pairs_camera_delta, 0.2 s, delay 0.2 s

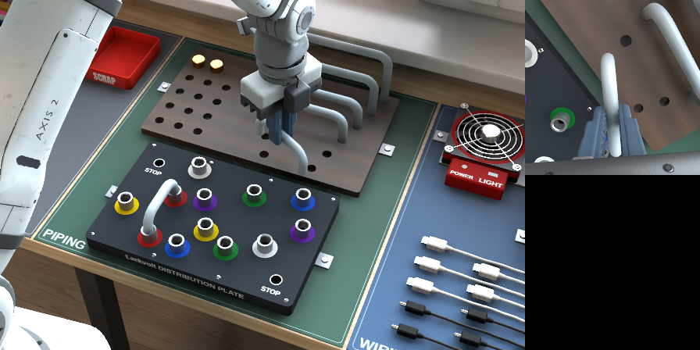R 28 -64 1215, 1 67 75, 79 -46 40, 12. Camera 939, -1 -67 -74

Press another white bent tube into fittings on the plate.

position x=-18 y=+26 z=-25 rotation rx=+0.0 ry=+11.8 rz=+13.4 grip=-12
